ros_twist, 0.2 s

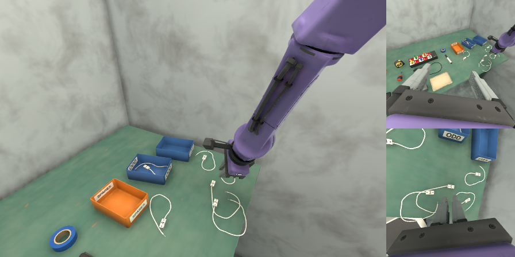R 338 -476 121, 11 -45 -88, -20 -88 43, 13. L 488 5 402, 40 -75 -52, -92 -36 -19, 94. Camera 516 -58 540, -16 -85 -51, -98 18 0

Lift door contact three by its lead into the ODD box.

right_twist: {linear: {x: -0.121, y: 0.096, z: -0.051}, angular: {x: -0.01, y: 0.06, z: -0.69}}
right_gripper: {position: 0.013}
left_twist: {linear: {x: 0.000, y: 0.000, z: 0.000}, angular: {x: 0.00, y: 0.00, z: 0.00}}
left_gripper: {position: 0.094}
